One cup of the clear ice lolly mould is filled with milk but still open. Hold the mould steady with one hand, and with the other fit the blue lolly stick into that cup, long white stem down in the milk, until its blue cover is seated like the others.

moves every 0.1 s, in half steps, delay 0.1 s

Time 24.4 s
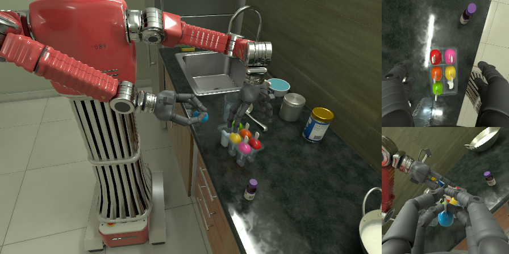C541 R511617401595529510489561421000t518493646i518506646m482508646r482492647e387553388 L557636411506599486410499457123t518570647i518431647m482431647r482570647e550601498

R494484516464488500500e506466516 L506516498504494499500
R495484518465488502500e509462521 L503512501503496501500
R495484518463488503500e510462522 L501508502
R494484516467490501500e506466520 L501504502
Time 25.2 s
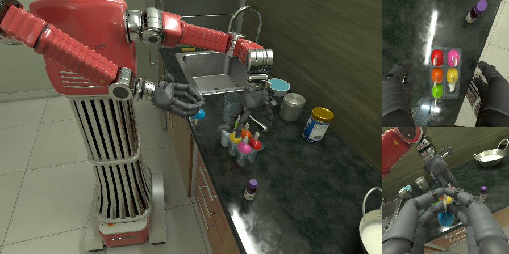C541 R509613405594534510499529404000t518493646i518506646m482508646r482492647e389543393 L558640411507599488411500454123t518570647i518431647m482431647r482570647e550601498

L498496501
L498498501
L500504500
L502514499
L502528499
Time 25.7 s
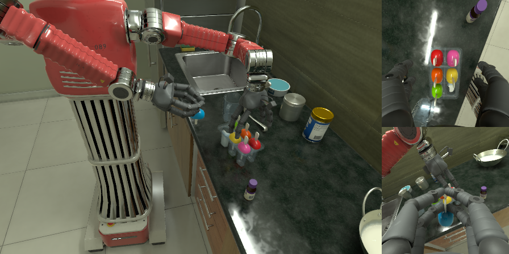C541 R509613405594534510499529404000t518493646i518506646m482508646r482492647e389543393 L558641411507599488411500454123t518570647i518431647m482431647r482570647e550601498

L501540497
L502546496
L504550495
L504546495
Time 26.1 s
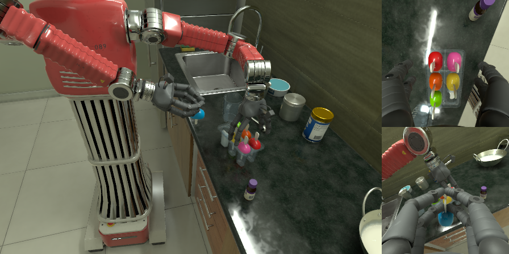C541 R509613405594534510499529404000t518493646i518506646m482508646r482492647e389543393 L558650410507599488411500454123t518570647i518431647m482431647r482570647e550602498

L502542496
L501536497
L501528497t500498500i500502500m500501500r500499500
L501518497t500495500i500505500m500504500r500495500
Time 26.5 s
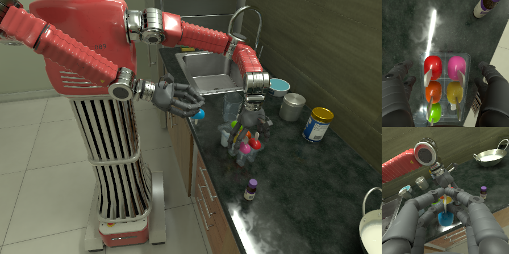C541 R509613405594534510499529404000t518493646i518506646m482508646r482492647e389543393 L559658409507599488411500454122t518569647i518431647m482431647r482569647e550602498

L502512499t500492500i500508500m500508500r500492500
Lt500490500i500510500m500510500r500490500
Lt500492500i500511500m500510500r500490500
Lt500494499i500505500m500510499r500490500
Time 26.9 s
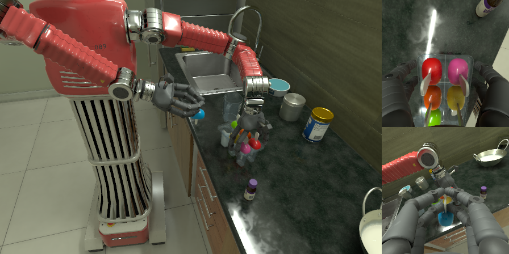C541 R509613405594534510499529404000t518493646i518506646m482508646r482492647e389543393 L559660408507599488411500454101t518558647i518442647m482441647r482559647e550602498

Lt500501500i500499500m500499500r500501500
Lt500500501i500509501m500507501r500492501
Lt500493502i500521501m500518502r500482501
Lt500486502i500528500m500527500r500472500
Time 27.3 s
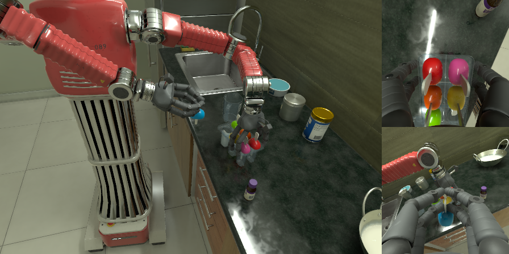C541 R509613405594534510499529404000t518493646i518506646m482508646r482492647e389543393 L559660408507599488411500454099t518559648i518444647m482444647r482558647e550602498

Lm500524500
Lt500486501i500524500r500472500
hold
hold
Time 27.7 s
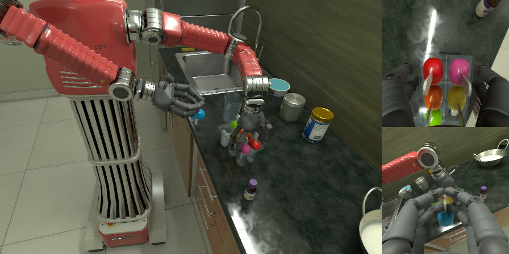C541 R509613405594534510499529404000t518493646i518506646m482508646r482492647e389543393 L559660408507599488411500454097t518558648i518445647m482445647r482558647e550602498

hold
L498494501
L498492501500496500500
L498492504500492500500
L494492506500486500500
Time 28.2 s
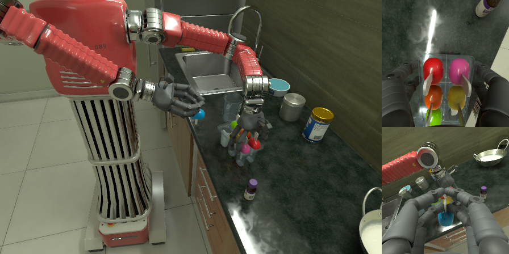C541 R509613405594534510499529404000t518493646i518506646m482508646r482492647e389543393 L559660409507599488412500453097t518558648i518445647m482445647r482558647e550603498

L492492510500482500500
L492492513500476500500
L490494514500472500500e497504509
L490496514500468500500
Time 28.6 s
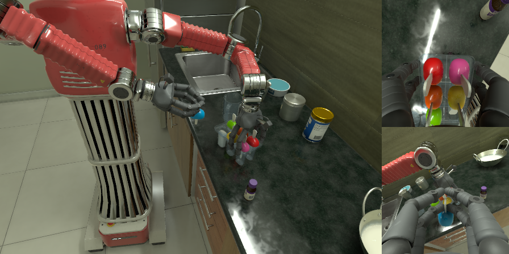C541 R509613405594534510499529404000t518493646i518506646m482508646r482492647e389543393 L557659410509599488419500441097t518558648i518445647m482445647r482558647e549604500

L489496517501468502500
L488496515501468502500
L488496515501470502500
L488496515500468500500
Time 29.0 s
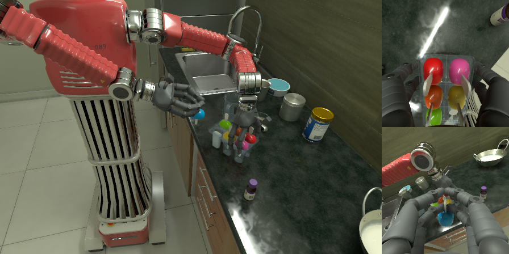C541 R509613405594534510499529404000t518493646i518506646m482508646r482492647e389543393 L555659413511599491435500424097t518558648i518445647m482445647r482558647e548606501

L490496514500468500500
L490498514501468502500
L490498514501470502500
L488496515501468502500
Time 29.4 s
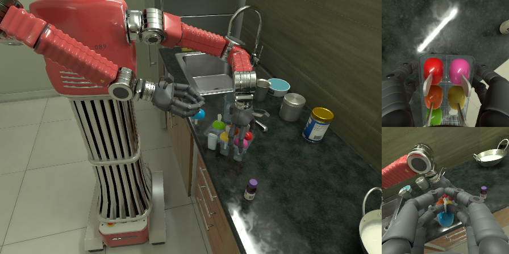C541 R509613405594534510499529404000t518493646i518506646m482508646r482492647e389543393 L553659416512599493454500411097t518558648i518445647m482445647r482558647e547608502

L488496515500468500500
L488496515500468500500
L488498515501468502500
L490496514501468502500
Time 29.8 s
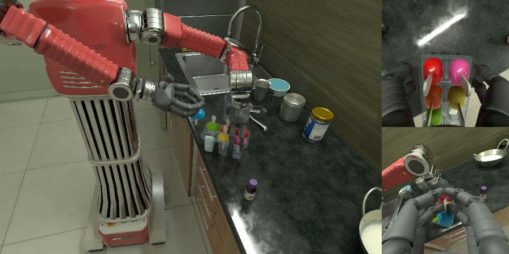C541 R509613405594534510499529404000t518493646i518506646m482508646r482492647e389543393 L551659419514599496474500403097t518558648i518445647m482445647r482558647e546611503

L490496514500468500500
L491496516500468500500
L489498517501468502500e500494507
L488496515501468502500e506482508
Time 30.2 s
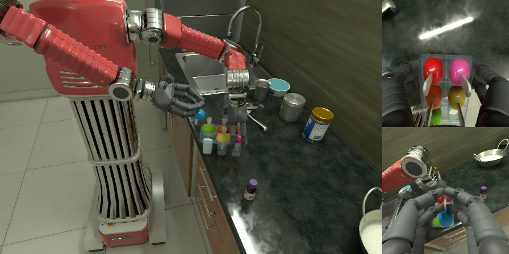C541 R509613405594534510499529404000t518493646i518506646m482508646r482492647e389543393 L549659422514599499497500400097t518558648i518445647m482445647r482558647e545612504

L490496514500470500500e504484507
L490498514500470500500e503488508
R499498503 L490498514501470502500e504484507
R503500505497498499500 L491498511501474502500e504488507
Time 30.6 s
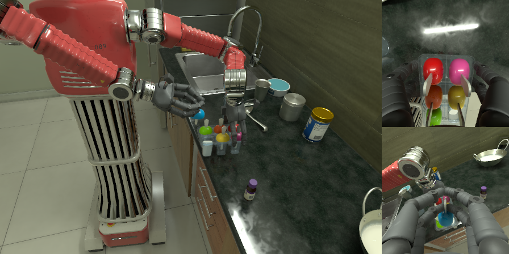C541 R509613405594534510499529404000t518493646i518506646m482508646r482492647e390543393 L547659425514599503519500402097t518558648i518445647m482445647r482558647e546608505

R509504506493494500500e502520492 L494500509498480501500e501498504
R518512509487486499500e500546478 L496502508498488501500e498504504
R526518514484480498500e499572469 L496502505500492500500e497504502
R534524518480476499500e502596467 L498502501
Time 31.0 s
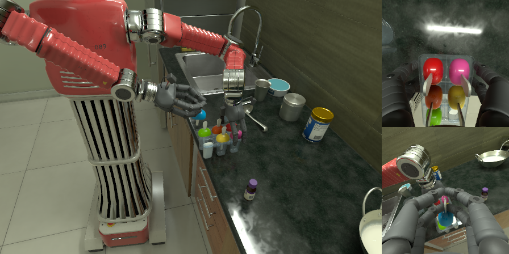C541 R512615407593534514506523403000t518493646i518506646m482508646r482492647e390551390 L546660427513599504532500405097t518558648i518445647m482445647r482558647e546608506

R538526520477474498500
R536526517477476498500
R532526512479478497500e494662487
R524530508483482497500e499642503 L498498501
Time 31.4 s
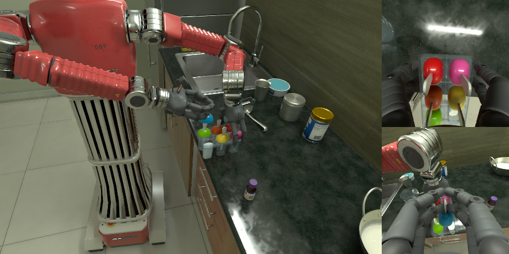C541 R519621411590537524523508403000t518493646i518506646m482508646r482492647e389579385 L546660427513599504533500405097t518558648i518445647m482445647r482558647e546608506

R517534511487486499500e507606514
R511536509493492500500e507564514
R506536506497496499500e506544513
R501538502e501534509
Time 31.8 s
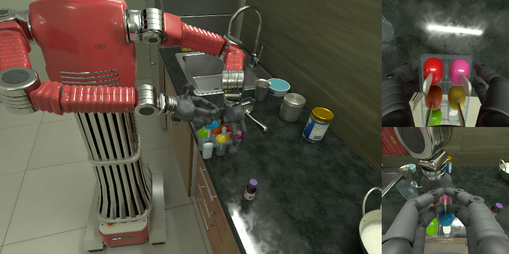C541 R523628412588538529531501405000t518493646i518506646m482508646r482492647e390595387 L546660427513599504533500405097t518558648i518445647m482445647r482558647e546608506

R500536500
R498534501
R498532501
R500528500
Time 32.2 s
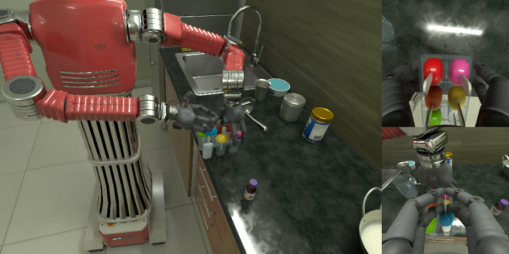C541 R523636412588538529531501405000t518493646i518506646m482508646r482492647e390602389 L546660427513599504533500405097t518558648i518445647m482445647r482558647e546608506

R500524500
R499518503
R498512501
hold
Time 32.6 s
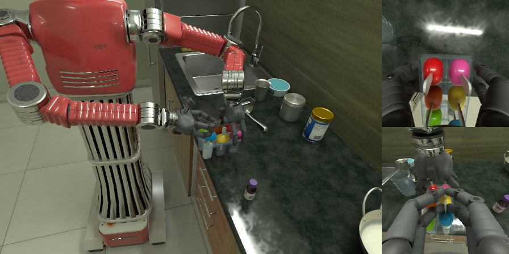C541 R523641412588538529531501405000t518493646i518506646m482508646r482492647e390606391 L546660427513599504533500405097t518558648i518445647m482445647r482558647e546608506

R500500500
hold
hold
hold
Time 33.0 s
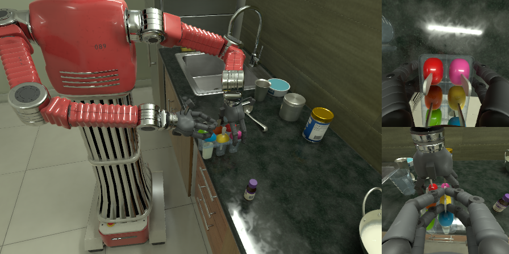C541 R523642412588538529531501405000t518493646i518506646m482508646r482492647e390606391 L546660427513599504533500405097t518558648i518445647m482445647r482558647e546608506

R499500503
R498504501
R498508501
R497510499
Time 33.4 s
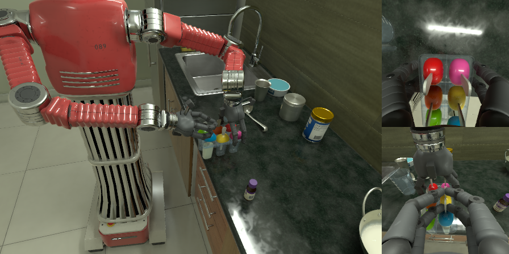C541 R523643412588538529531501405000t518493646i518506646m482508646r482492647e390607391 L546660427513599504533500405097t518558648i518445647m482445647r482558647e546608506

R498510501
R498510501
R498510501
R500510500
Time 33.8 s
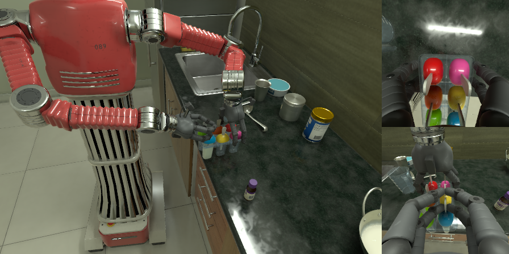C541 R522645412588538529531501405000t518493646i518506646m482508646r482492647e390609392 L546660427513599504533500405097t518558648i518445647m482445647r482558647e546608506

R500510500 Lr500471500
R501508502
R498508501
R500510500
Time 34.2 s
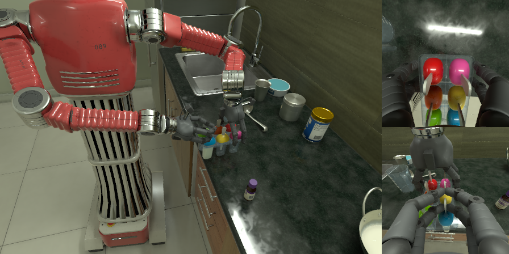C541 R522647412588538529531501405000t518493646i518506646m482508646r482492646e390611393 L546660427513599504533500405097t518558648i518445647m482445647r482558647e546608506

R500512500
R500514500
R500516500
R500516500
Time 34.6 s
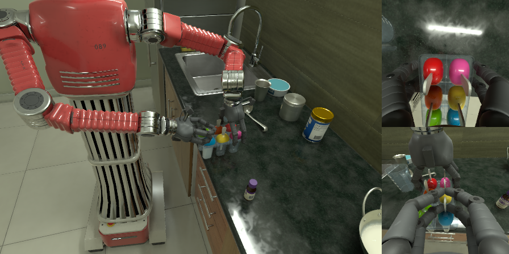C541 R522649412588537529531501405000t518493646i518506646m482507646r482492646e390613394 L546660427513599504533500406097t518558648i518445647m482445647r482558647e546608506

R500498500500500500500
hold
hold
hold
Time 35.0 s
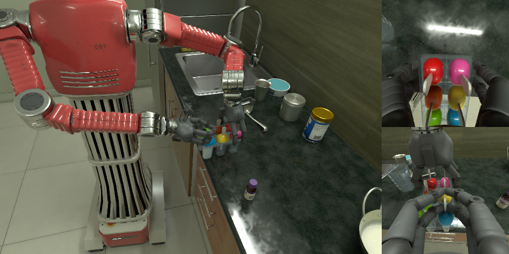C541 R522649412588537529531501405000t518493646i518506646m482507646r482492646e390613394 L546660427513599504533500406097t518558648i518445647m482445647r482557647e546608506

hold
hold
R501500502498500501500
R499498503t500500499i500499499m500498499r500503498
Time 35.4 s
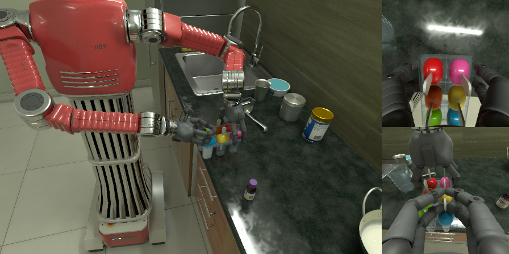C541 R522649412588537529531501405000t518493646i518506646m482508646r482492646e390613394 L546660427513599504533500406097t518558648i518445647m482445647r482558647e546608506

R498496501t500495500i500505500m500504500r500497499
R500496500t500490501i500512501m500510501r500491500
R500494500t500489501i500513501m500511501r500489501
hold
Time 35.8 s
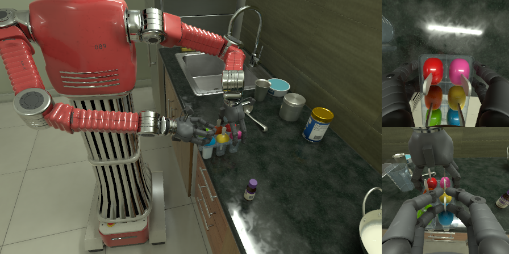C541 R522649412588538529531500405011t518486646i518513646m482513646r482487646e390612393 L546660427513599504533500406097t518558648i518445647m482445647r482557647e546608506

R498494501
R496494501
R492494498
R482492495
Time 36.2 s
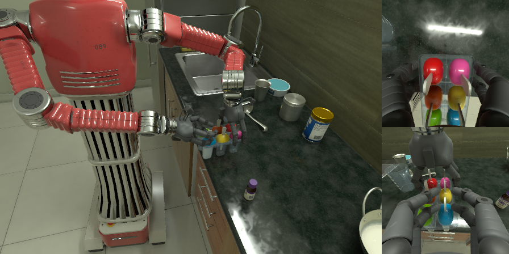C541 R522648412588538529531500405023t518480646i518520647m482519647r482481647e389611392 L546660427513599504533500406097t518558648i518445647m482445647r482557647e546608506

R474490491
R466484489
R459482489
R451476485
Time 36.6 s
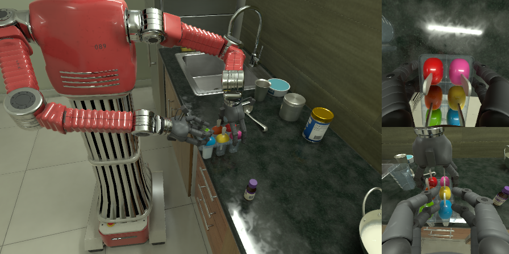C541 R516646410588538529531500405023t518480646i518520647m482519647r482481647e383609388 L546660427513599504533500405097t518558648i518445647m482445647r482557647e546608506

R446470483
R438462479e439462464 L500496500
R433456480t500498500i500502500m500502500r500498500e433460465 L500494500
R431456479t500495500i500505500m500505500r500495500e432464471 L502492499500504500500
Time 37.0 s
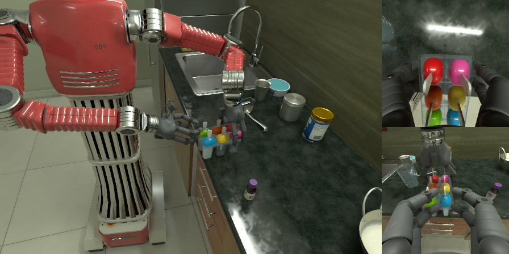C541 R505640406588538529531500405024t518480646i518520647m482519647r482480647e371601381 L546660427513599504533500405097t518558648i518445647m482445647r482557647e546608505

R431454479t500492500i500508500m500509500r500492500e430468475 L502492499500508500500
R436458480t500490500i500510500m500511500r500489500e435476481 L504492495500514500500
R446464483t500489500i500511500m500512500r500488500e443486487 L504492492500518500500
R463474488t500489500i500512500m500511500r500488500e459494493 L508492490500524500500
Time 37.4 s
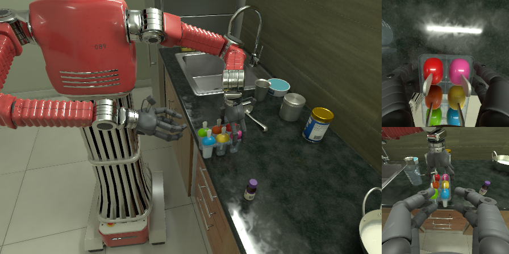C541 R491631401588538529531500405042t518471647i518528647m482529647r482471647e358595376 L547659426514599504526500403097t518558648i518445647m482445647r482557647e546607505

R477484494t500489500i500512500m500511500r500488500e476498497 L508496490498528501500
R490490499t500492500i500509500m500509500e490502499 L509496489498532501500
Rt500495500i500506500e497502499 L511496488498532501500
L510496486500532500500
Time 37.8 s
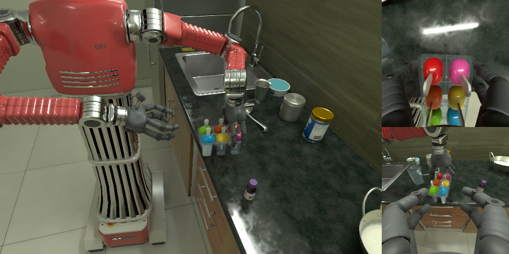C541 R487629400588538529531500405067t518458647i518541647m482541647r482459647e354595376 L548659423514599501506500400097t518558648i518445647m482445647r482557647e547606504

L509496489500532500500
L508496487500532500500
L509496489498532501500
L511496488498530501500
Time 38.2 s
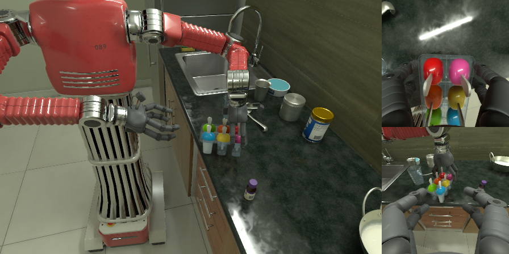C541 R487629400588538529531500405070t518457647i518543647m482543647r482458647e354595376 L550659420514599498483500401097t518558648i518445647m482445647r482557647e548604503

L511496488500530500500
L510496486500532500500
L508498487500532500500
L509498489501532502500
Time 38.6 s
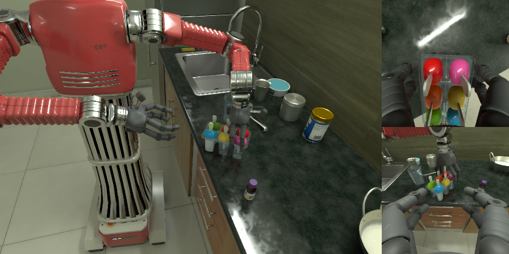C541 R487629400588538529531500405070t518457647i518543647m482543647r482458647e354595376 L552659417513599494462500408097t518558648i518445647m482445647r482557647e549603502

L509496489501532502500
L510496486500532500500
L510496486498532501500
L508496487498532501500
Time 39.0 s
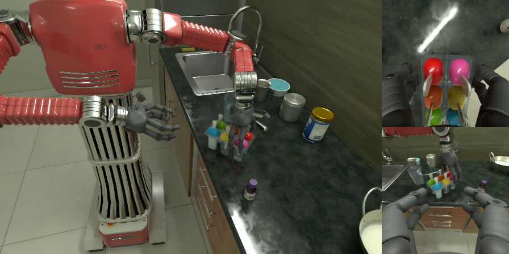C541 R487629400588538529531500405070t518457647i518543647m482543647r482458647e354595376 L555659414512599492442500419097t518558648i518445647m482445647r482557647e550601501

L509496489500532500500
L511496488500532500500
L511496488500530500500e506482491
L509496489500530500500
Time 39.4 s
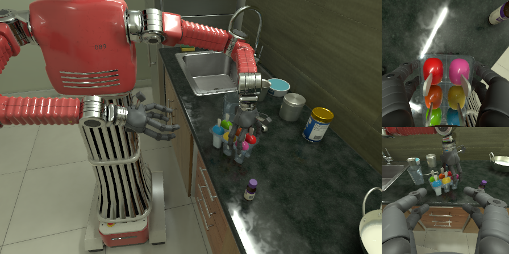C541 R487629400588538529531500405070t518457647i518543647m482543647r482458647e354595376 L557659412509599489425500434097t518558648i518445647m482445647r482557647e550599500

L508496490500530500500
L506500491501526502500
L506500491500520500500
L504502495500512500500
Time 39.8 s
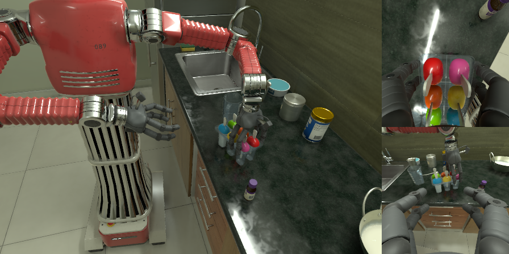C541 R487629400588538529531500405070t518457647i518543647m482543647r482458647e354595376 L558659409507599488413500450097t518558648i518445647m482445647r482557647e551597498

L502502499500508500500
L501502502
hold
hold
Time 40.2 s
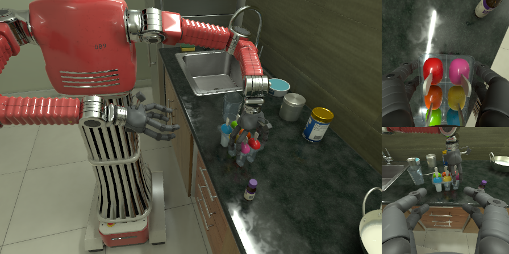C541 R487629400588538529531500405070t518457647i518543647m482543647r482458647e354595376 L559660408507599487411500454097t518558648i518445647m482445647r482557647e551596498

hold
L500498500t500494501i500512501m500511501r500485502
Lt500500499i500500501m500500501r500500501
L498498501t500501500i500499500m500499500r500501500
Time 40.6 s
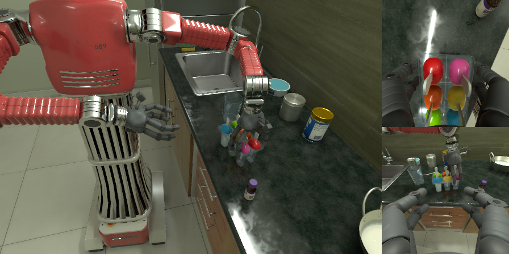C541 R487629400588538529531500405070t518457647i518543647m482543647r482458647e354595376 L559660408507599487411500454098t518559648i518445647m482444647r482558647e551596498

hold
Lt500501501i500500499m500500499r500501500
Lt500501500i500499500m500499500
L499492503t500504500i500495500m500496500r500505500
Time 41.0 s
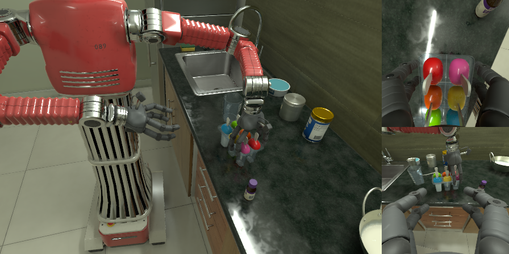C541 R487629400588538529531500405070t518457647i518543647m482543647r482458647e354595376 L559660408507599487411500454102t518561648i518443647m482442647r482560647e551596498

L499482503t500507499i500490500m500491500r500508500
L498468504t500508499i500490500m500490500r500509500
L496454505r500505500
L496442508
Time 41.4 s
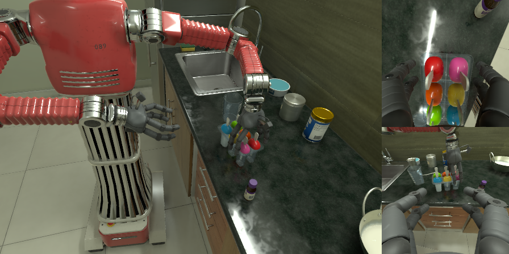C541 R487629400588538529531500405070t518457647i518543647m482543647r482458647e354595376 L558656409507599487411500454120t518568647i518432647m482432647r482569647e551597499

L497436509i500499500
L496430508
L496426508
L496420505
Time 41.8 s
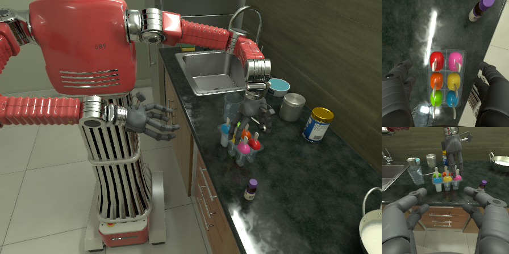C541 R487629400588538529531500405070t518457647i518543647m482543647r482458647e354595376 L558643410507599487411500454123t518570647i518431647m482431647r482569647e551597499

L498414504
L499414503
L499426503
L498446501
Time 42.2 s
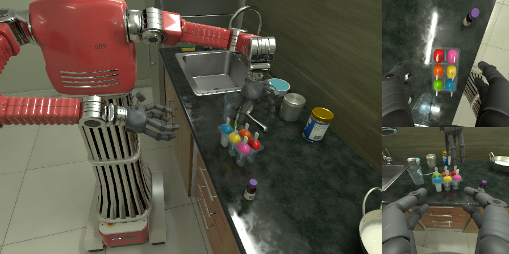C541 R487629400588538529531500405070t518457647i518543647m482543647r482458647e354595376 L557627411507599487411500454123t518570647i518431647m482431647r482569647e552594496

L498464501
L498482501
L501492502
hold
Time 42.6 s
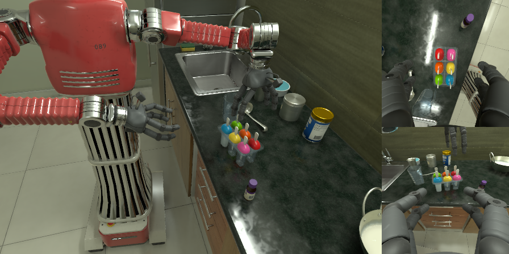C541 R487629400588538529531500405070t518457647i518543647m482543647r482458647e354595376 L557621411507599487411500454123t518570647i518431647m482431647r482569647e553593495

hold
hold
hold
hold
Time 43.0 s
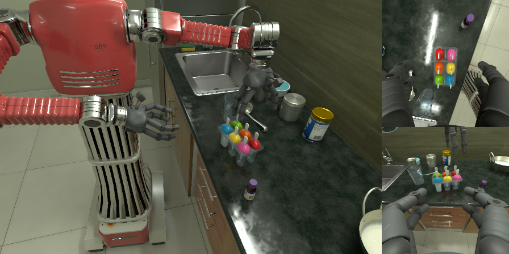C541 R487629400588538529531500405070t518457647i518543647m482543647r482458647e354595376 L557621411507599487411500454123t518570647i518431647m482431647r482569647e553593495

hold
hold
hold
hold
